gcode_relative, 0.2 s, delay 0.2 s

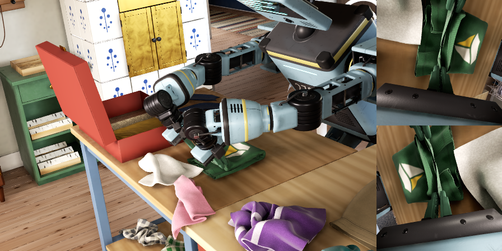R 594 -32 42, -48 24 -84, 87 -1 -50, 7. L 591 102 39, -49 -23 -84, -86 0 50, 3. Base. Camera 1371 1396 791, -43 -82 -38, -86 50 -11

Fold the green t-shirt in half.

T1 G91 G1 X-3.3 Y-0.1 Z3.2 A0.0 B0.0 C0.0 S27.5
T2 G91 G1 X-3.8 Y0.4 Z3.1 A0.0 B0.0 C0.0 S27.0
